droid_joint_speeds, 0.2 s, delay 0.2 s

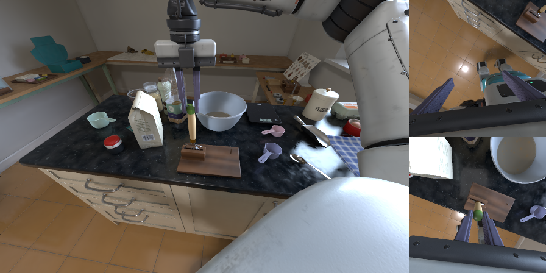R joints 130 36 -112 88 -58 95 73, 470 -200 1138, 0 0 -100, -44 -90 0, 25. L joints 155 39 -94 98 -31 116 -108, 250 174 1312, 0 0 -100, 0 -100 0, 128. Torso joints 371. Base. Head -32 42. Camera 141 -44 1347, 63 -39 -67, -53 -85 0

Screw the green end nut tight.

[0.02, 0.00, 0.00, 0.04, -0.03, -0.02, 0.02, 0.63, 0.00, 0.00, 0.00, 0.00, 0.00, 0.00, 0.00, 0.00, 0.000, 0.000, 0.000, 0.00, 0.00, 0.00]
